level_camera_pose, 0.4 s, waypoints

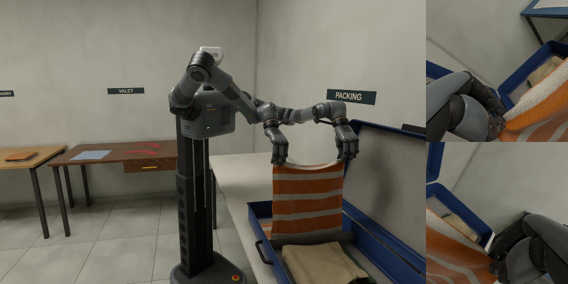R 263 321 938, -4 100 -8, 18 -7 -98, 0, tips 16 43 122, 24 57 125, 6 58 126, -13 49 121. L 546 325 976, 6 100 -4, -5 4 100, 0, tips 19 -45 121, 25 -60 125, 6 -58 126, -13 -51 121. Base. Camera 723, 0 25 97, 100 2 0
R566580484496600492518493402000t500500500i500500500m500500500r500500500 L637581494506600496495504600000t500500500i500500500m500500500r500500500 B500500500

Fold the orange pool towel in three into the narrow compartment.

R566583481495600495518496402000t507529484i498478490m500487494 L637584491506600498495503600000t503475486i498523490m500513494 B499500500
